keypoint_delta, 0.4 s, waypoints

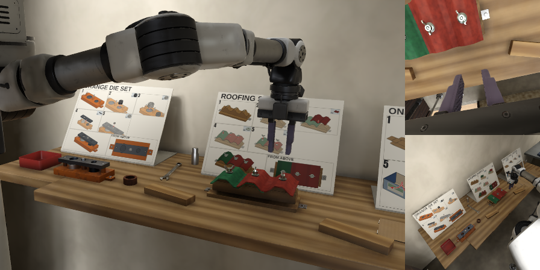R 193 217 826, 0 100 0, 92 0 -39, 30. Base. Camera 396, 1 22 97, 100 -3 0

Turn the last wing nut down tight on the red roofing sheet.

R495496486498500500498500500 B500500500
